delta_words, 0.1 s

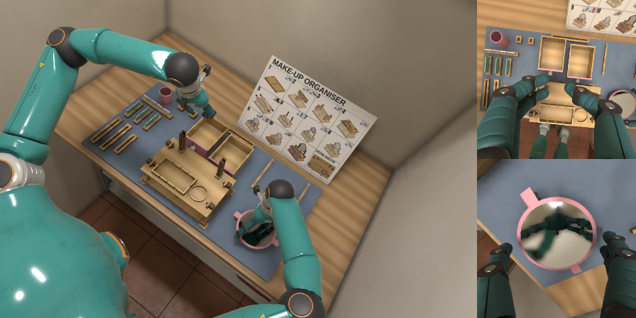R 233 954 363, -1 100 0, 88 1 47, 126, tips 0 -75 146, 12 74 147, -12 73 147. L 13 719 603, 19 93 32, 86 0 -51, 22, tips 0 20 145, 12 -19 147, -12 -19 146. Base. Camera 1020, 15 84 53, 98 -17 0

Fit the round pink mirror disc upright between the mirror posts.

R right 0 tipaway 0t500500500i500499500m500500500 L left 35 up 9 away 40 tipnear 9 tipleft 6 open 1t500500500i500500500m500501500 B500500500
